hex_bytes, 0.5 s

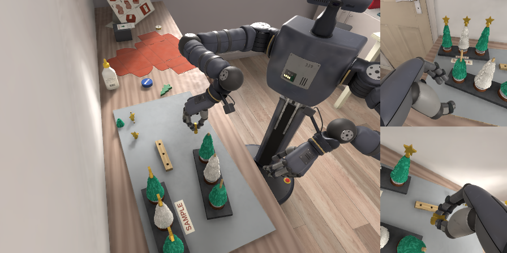R 25 610 534, 0 100 0, -100 0 -5, 3, tips 15 35 124, 23 53 126, 7 53 125, -10 43 56, -22 42 51. L 279 644 399, -44 85 31, 61 3 79, 43, tips 15 -18 124, 24 -75 125, 6 -76 125, -9 -40 66, -22 -39 59. Base. Camera 883, 1 75 66, 100 -1 0

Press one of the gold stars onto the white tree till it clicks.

A9357189A8057FF73DFE58008008008008008008008008008008008008008008008008008008008008008CA800800800800800800800800800800800800800800800800800800
